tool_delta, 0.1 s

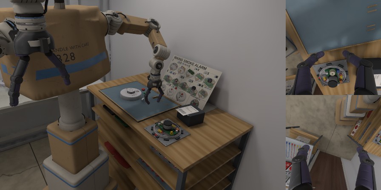R -241 243 491, 0 100 0, 55 0 83, 126, tips 0 -74 146, 0 74 147. L 92 613 1138, 0 100 0, 90 0 44, 49, tips 0 33 146, 0 -33 146. Base. Camera 707, 2 45 89, 100 -5 0

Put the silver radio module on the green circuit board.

R500500500i500500500 L561505504500500472499t500500500i500500500 B500500500
